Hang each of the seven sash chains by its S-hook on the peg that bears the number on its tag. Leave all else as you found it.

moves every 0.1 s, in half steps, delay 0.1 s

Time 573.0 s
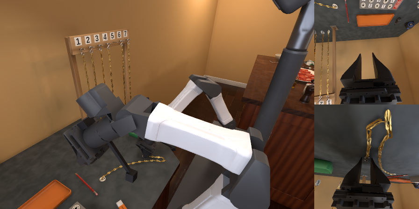C531 R491681421450586503485494401015 L451604339431568524467499406032

R512520505500500493496
hold
R513518502501500495496
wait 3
R514514504
R513508502
R513492502501500495500
R509472504502500499500
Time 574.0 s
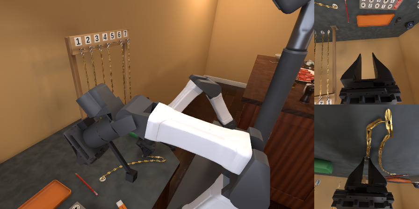C531 R491681421450586503485495401013 L451604339431568524467499406032

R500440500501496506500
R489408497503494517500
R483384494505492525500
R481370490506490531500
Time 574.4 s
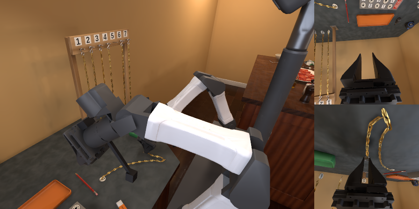C531 R492672421447585503487495401013 L451604339431568524467499406032

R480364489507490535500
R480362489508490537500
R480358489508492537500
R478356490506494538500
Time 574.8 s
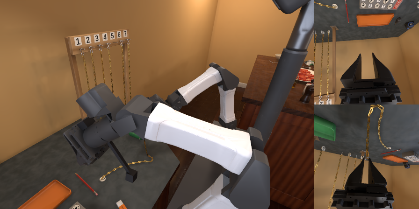C531 R487643419427568502495498400013 L451604339431568524467499406032

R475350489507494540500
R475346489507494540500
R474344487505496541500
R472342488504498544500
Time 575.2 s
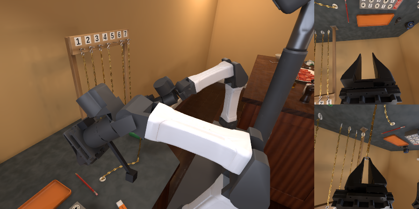C531 R482615417412548501499501400013 L451604339431568524467499406032

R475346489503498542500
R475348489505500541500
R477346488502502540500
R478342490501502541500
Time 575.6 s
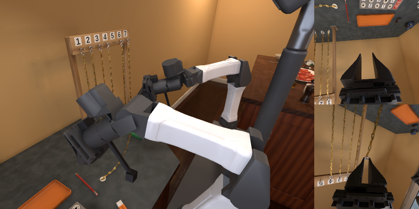C531 R478591415404527501500504400013 L451604339431568524467499406032

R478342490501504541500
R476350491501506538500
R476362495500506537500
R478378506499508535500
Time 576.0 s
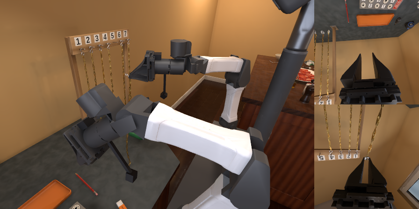C531 R473562412400501504496504400013 L451604339431568524467499406032

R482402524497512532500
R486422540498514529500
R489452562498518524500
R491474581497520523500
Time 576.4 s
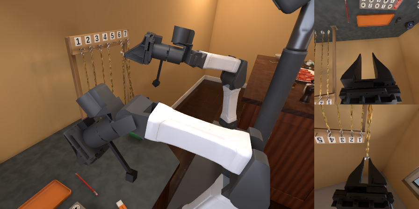C531 R470544416402482511489502401013 L451604339431568524467499406032

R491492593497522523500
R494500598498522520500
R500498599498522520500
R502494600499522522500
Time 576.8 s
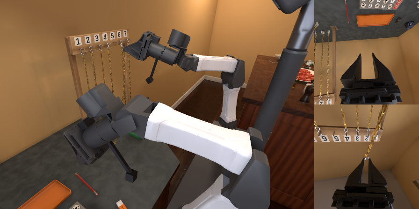C531 R466544435409470527473498404013 L451604339431568524467499406032

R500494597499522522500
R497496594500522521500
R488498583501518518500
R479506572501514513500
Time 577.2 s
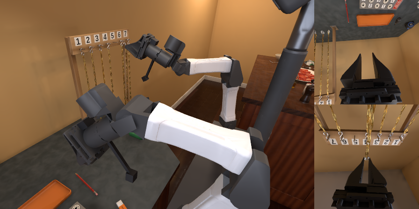C531 R466544454418459539459494409013 L451604339431568524467499406032

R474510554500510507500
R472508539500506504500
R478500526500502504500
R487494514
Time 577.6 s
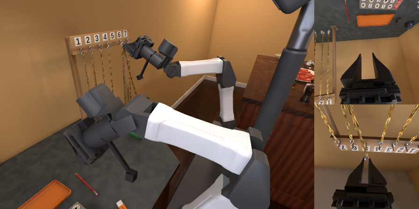C531 R461547463422456545454492412013 L451604339431568524467499406032

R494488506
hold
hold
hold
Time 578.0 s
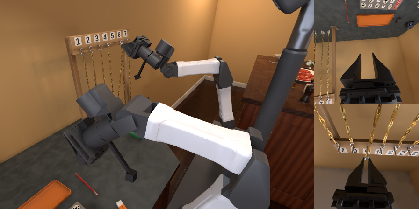C531 R459547465422455545454492412013 L451604339431568524467499406032

hold
hold
hold
hold
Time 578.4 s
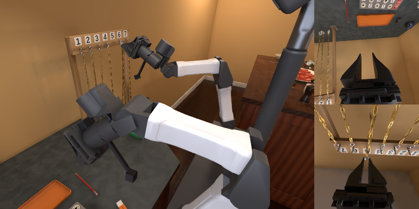C531 R459547465422455545454492412013 L451604339431568524467499406032

hold
hold
hold
hold
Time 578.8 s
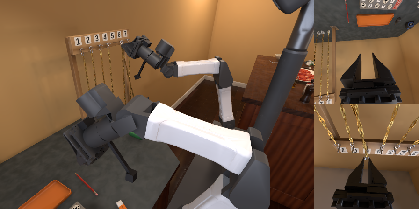C531 R459547465422455545454492412013 L451604339431568524467499406032

hold
hold
hold
hold
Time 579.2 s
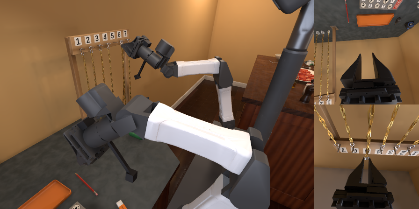C531 R459547465422455545454492412013 L451604339431568524467499406032

hold
hold
hold
hold
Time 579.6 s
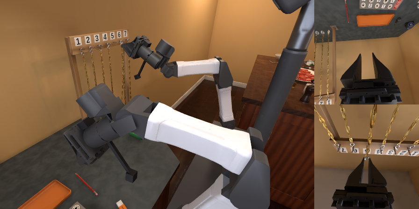C531 R459547465422455545454492412013 L451604339431568524467499406032

hold
hold
hold
hold
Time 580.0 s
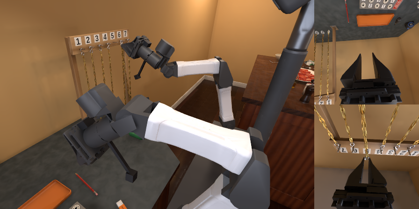C531 R459547465422455545454492412013 L451604339431568524467499406032

hold
hold
hold
hold
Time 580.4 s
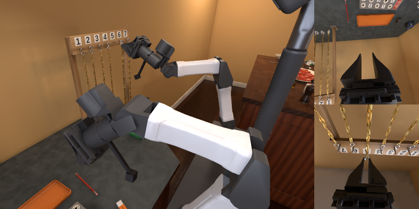C531 R459547465422455545454492412013 L451604339431568524467499406032

hold
hold
hold
hold
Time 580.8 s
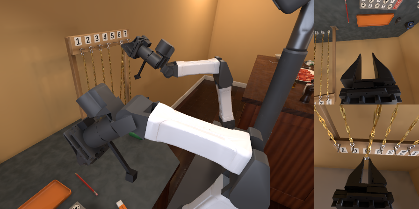C531 R459547465422455545454492412013 L451604339431568524467499406032

hold
hold
hold
hold
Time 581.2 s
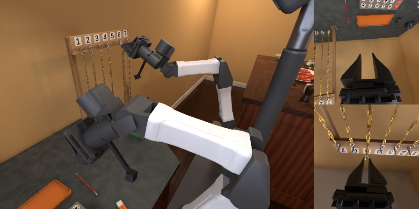C531 R459547465422455545454492412013 L451604339431568524467499406032

hold
hold
hold
R496496505499500503500
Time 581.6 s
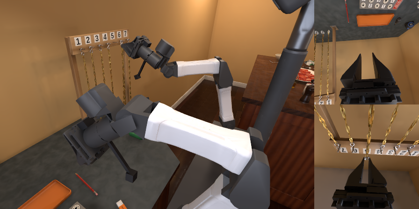C531 R459547465422455545454492412013 L451604339431568524467499406032

R491496508
R489496509
R489496509500502504500
R491496508
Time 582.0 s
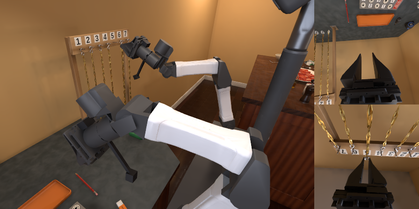C531 R458547466423456545454491412013 L451604339431568524467499406032

R492494507
R496492505
hold
hold
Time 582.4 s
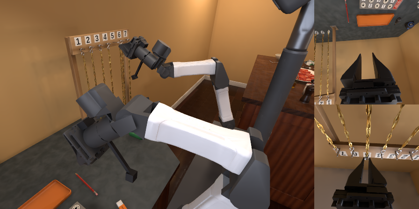C531 R456547468423455546453491412013 L451604339431568524467499406032

hold
hold
hold
hold
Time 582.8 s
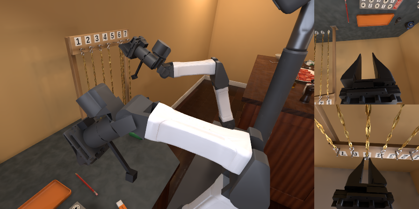C531 R456547467423455546453491412013 L451604339431568524467499406032

hold
hold
hold
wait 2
R498494504
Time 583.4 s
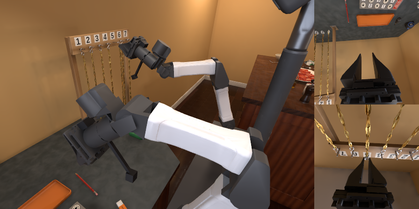C531 R456547467423455546453491412013 L451604339431568524467499406032

R496494505
R491494505
R490494506500502504500
R486496508
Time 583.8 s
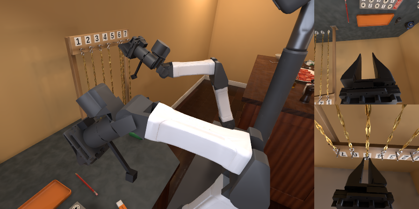C531 R455547468424454546453491412013 L451604339431568524467499406032

R484498512
R485498511
R486500508499502503500
R491502505
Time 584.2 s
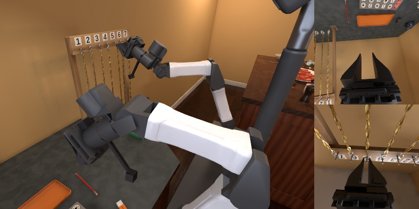C531 R452548470425454547452491413013 L451604339431568524467499406032

R497506506500502500500
hold
hold
hold
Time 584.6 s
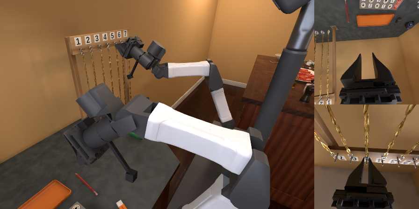C531 R451548470425453547451490413013 L451604339431568524467499406032

hold
hold
hold
hold
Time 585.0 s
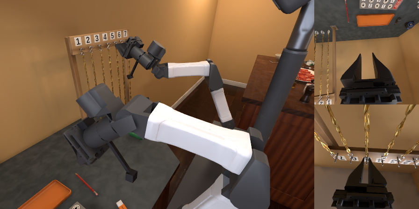C531 R451548470425453547451490413013 L451604339431568524467499406032

hold
hold
hold
hold
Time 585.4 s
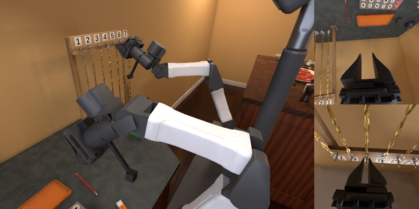C531 R451548470425453547451490413013 L451604339431568524467499406032

hold
R499506503502500499519
hold
R498508501499500498500
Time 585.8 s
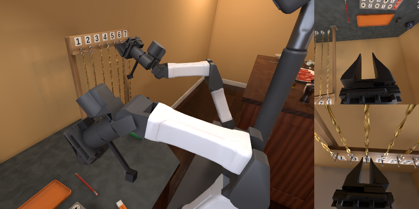C531 R451548470425453547451491413030 L451604339431568524467499406032

hold
R501502506
hold
hold
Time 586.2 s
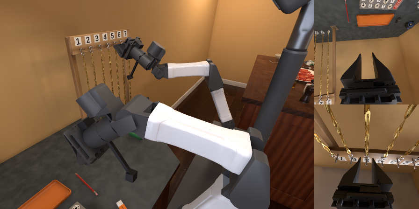C531 R451548471425454547451490413032 L451604339431568524467499406032

R502502499
R504502500
R512504500500500500500
R521502492500498500500
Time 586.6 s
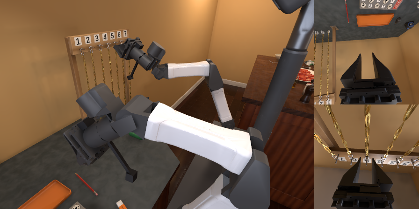C531 R451549470425454547452491413032 L451604339431568524467499406032

R539504484501496497500
R555506475500494493500
R572514473499494487500
R584526477500494479500
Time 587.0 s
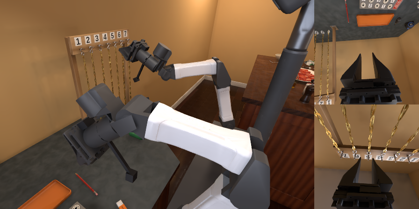C531 R461552466421458544454493412032 L451604339431568524467499406032

R594544492499494470500
R602558508499494462500
R604570521497496455500
R605576539495498452500
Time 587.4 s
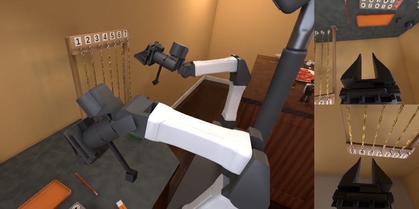C531 R478559466413474542456502410032 L451604339431568524467499406032

R609582548490502450500
R609580548486506452500
R610580547482508453500
R610578550480510454500
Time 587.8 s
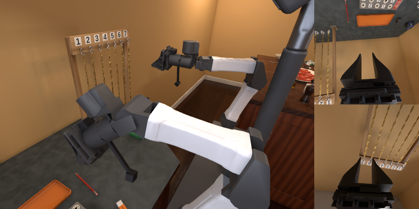C531 R501576477411510545456510411032 L451604339431568524467499406032

R610578550474514455500
R610574550471516457500
R609570548469520462500
R606568548467524466500
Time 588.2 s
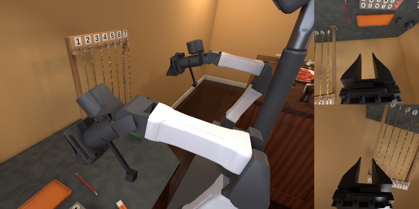C531 R520590486422540548451509413032 L451604339431568524467499406032

R593560541468526472500
R577548534469524479500
R556536525478518485500
R538524518483512491500
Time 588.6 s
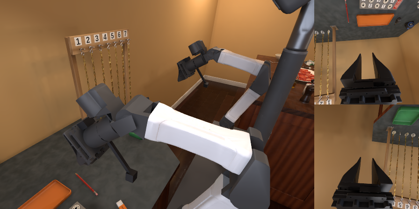C531 R538602494442565549437502422032 L451604339431568524467499406032

R521514509491506496500
hold
hold
hold
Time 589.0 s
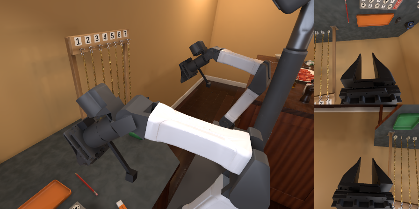C531 R541604496444567548435500424032 L451604339431568524467499406032

hold
hold
hold
hold
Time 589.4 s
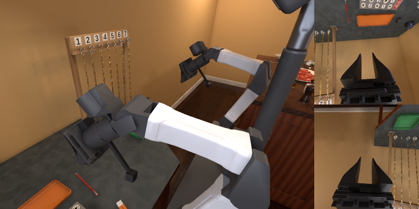C531 R541604496444567548435500424032 L451604339431568524467499406032

hold
hold
hold
hold
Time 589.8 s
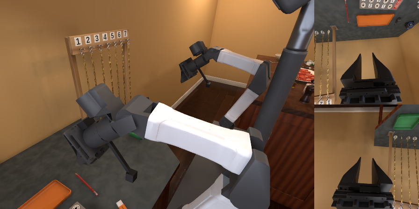C531 R541604496444567548435500424032 L451604339431568524467499406032

done
